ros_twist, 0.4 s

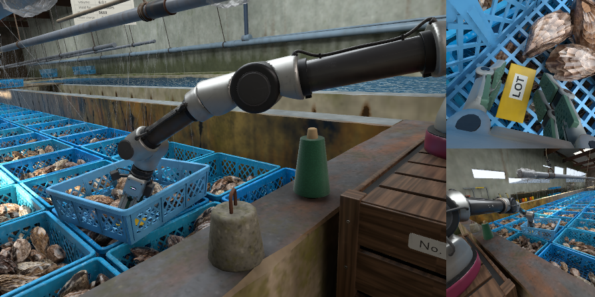R 1057 263 169, 33 28 -90, 64 -77 -1, 56. Camera 192 666 619, 69 -67 -27, -71 -70 -6

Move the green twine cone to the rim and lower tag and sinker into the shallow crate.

twist: {linear: {x: -0.019, y: 0.005, z: 0.106}, angular: {x: 0.00, y: 0.00, z: 0.03}}
gripper: {position: 0.056}
